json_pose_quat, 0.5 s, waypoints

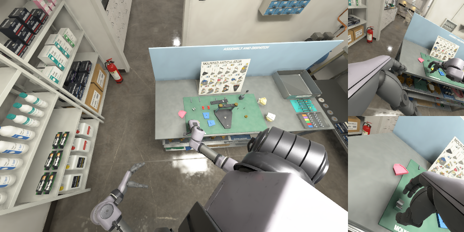R 300 -356 50, 0 0 -100, 68 -73 0, 48, tips 15 15 124, 23 78 125, 5 78 125, -11 40 66, -27 38 59. L 298 93 244, -50 -67 -55, -86 47 21, 96, tips 15 12 123, 26 -105 124, 5 -106 125, -16 -106 122, -40 -102 103. Base. Head -48 66. Camera 200 -44 962, 27 -30 -91, -74 -67 0
{"right": {"position": [0.300, -0.356, 0.050], "rotation": [0.000, -0.930, -0.367, 0.000], "gripper": 0.048, "thumb": [0.015, 0.015, 0.124], "index": [0.023, 0.078, 0.125], "middle": [0.005, 0.078, 0.125], "ring": [-0.011, 0.040, 0.066], "little": [-0.027, 0.038, 0.059]}, "left": {"position": [0.298, 0.093, 0.244], "rotation": [0.448, 0.490, -0.731, 0.156], "gripper": 0.096, "thumb": [0.015, 0.012, 0.123], "index": [0.026, -0.105, 0.124], "middle": [0.005, -0.106, 0.125], "ring": [-0.016, -0.106, 0.122], "little": [-0.040, -0.102, 0.103]}, "base": [0.000, 0.000, 0.000], "head": [-0.837, 1.152]}

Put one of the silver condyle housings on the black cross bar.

{"right": {"position": [0.301, -0.355, 0.036], "rotation": [0.000, -0.929, -0.371, -0.001], "gripper": 0.027, "thumb": [0.015, 0.028, 0.124], "index": [0.022, 0.066, 0.125], "middle": [0.005, 0.066, 0.125]}}
